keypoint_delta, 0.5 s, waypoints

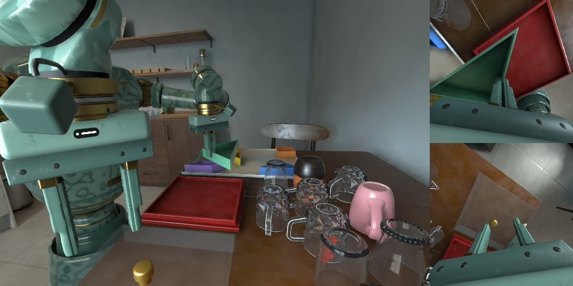R -125 136 191, 0 100 -1, -83 -1 -56, 50. L -21 185 608, 1 100 2, -84 2 -54, 3. Base. Camera 310, -1 25 97, 100 5 0

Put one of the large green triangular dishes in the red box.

R500500500499500500499500500 L489535396503501500496501495 B500500500
